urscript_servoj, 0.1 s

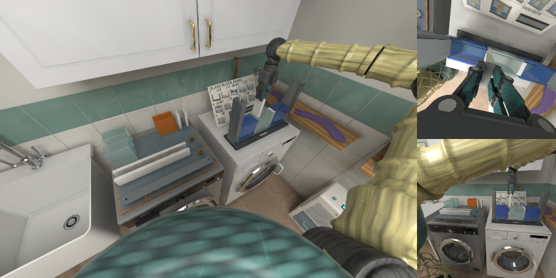R joints 120 55 59 92 -73 -84 10, 787 -410 1167, 0 0 -100, 37 -93 0, 19. Torso joints 747. Base. Head -8 48. Camera 128 -12 1594, 66 -9 -75, -14 -99 0
servoj([2.0950, 0.9570, 1.0246, 1.6023, -1.2784, -1.4642, 0.1711])
rq_move(213)
set_torso([0.747])
set_base([0.000, 0.000, 0.0000])
set_head([-0.1409, 0.8413])

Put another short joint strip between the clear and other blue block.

servoj([2.0871, 0.9595, 1.0161, 1.6072, -1.2839, -1.4485, 0.1719])
rq_move(230)
set_base([0.000, 0.000, 0.0001])
set_head([-0.1410, 0.8400])
